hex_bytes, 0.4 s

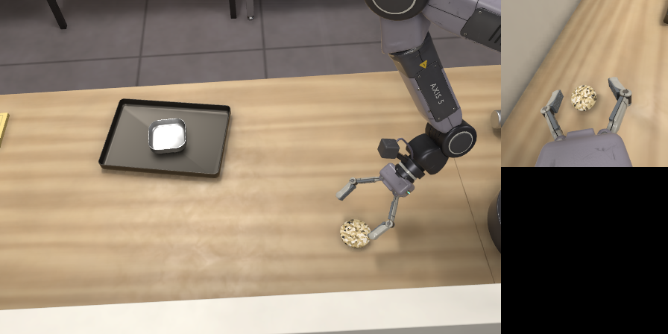R 148 740 373, -71 56 -42, -51 0 86, 76. Camera 792, -4 84 54, 100 4 0

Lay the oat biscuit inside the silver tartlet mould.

75975D8077FE80E8002B9
